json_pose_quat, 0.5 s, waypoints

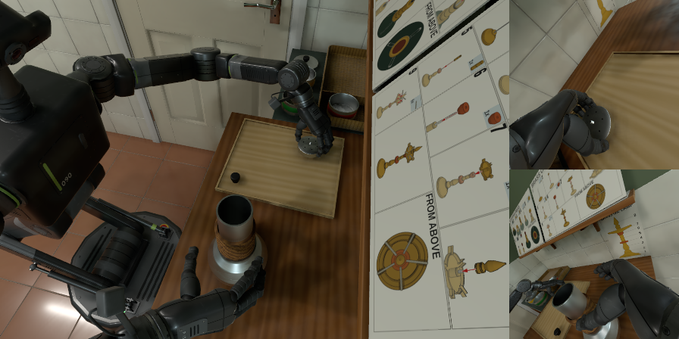R 555 -171 262, -6 91 -40, 100 7 1, 94, tips 15 -8 124, 21 102 125, 4 101 125, -13 102 121, -28 101 104. L 651 323 35, -1 0 -100, -88 47 1, 68, tips 16 -7 125, 21 -89 125, 4 -90 125, -13 -84 122, -27 -82 111. Base. Camera 643 -343 760, -14 58 -80, 97 26 2
{"right": {"position": [0.555, -0.171, 0.262], "rotation": [0.398, -0.568, -0.615, -0.375], "gripper": 0.094, "thumb": [0.015, -0.008, 0.124], "index": [0.021, 0.102, 0.125], "middle": [0.004, 0.101, 0.125], "ring": [-0.013, 0.102, 0.121], "little": [-0.028, 0.101, 0.104]}, "left": {"position": [0.651, 0.323, 0.035], "rotation": [0.003, 0.514, -0.858, -0.001], "gripper": 0.068, "thumb": [0.016, -0.007, 0.125], "index": [0.021, -0.089, 0.125], "middle": [0.004, -0.090, 0.125], "ring": [-0.013, -0.084, 0.122], "little": [-0.027, -0.082, 0.111]}, "base": [0.000, 0.000, 0.000]}

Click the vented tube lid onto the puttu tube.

{"right": {"position": [0.555, -0.172, 0.262], "index": [0.021, 0.103, 0.125], "middle": [0.004, 0.102, 0.125]}, "left": {"position": [0.621, 0.182, 0.166], "rotation": [0.018, 0.540, -0.842, -0.009], "gripper": 0.053, "thumb": [0.018, -0.050, 0.115], "index": [0.020, -0.063, 0.123], "middle": [0.005, -0.073, 0.123], "ring": [-0.012, -0.079, 0.121], "little": [-0.028, -0.085, 0.110]}}
